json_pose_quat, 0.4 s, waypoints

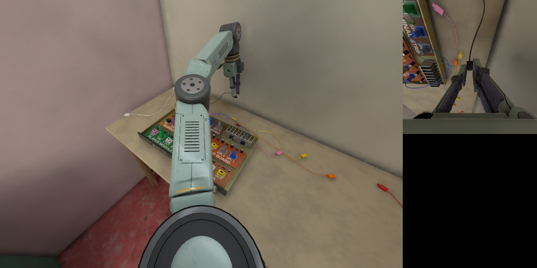R 876 -163 145, -13 -21 -97, 83 -55 1, 12. Base. Camera 234 0 547, 67 0 -75, 0 -100 0
{"arm": {"position": [0.876, -0.163, 0.145], "rotation": [0.064, 0.875, 0.468, -0.108], "gripper": 0.012}, "base": [0.000, 0.000, 0.000]}

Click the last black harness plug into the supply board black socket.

{"arm": {"position": [0.855, -0.099, 0.158], "rotation": [-0.020, 0.971, 0.224, 0.080], "gripper": 0.000}}
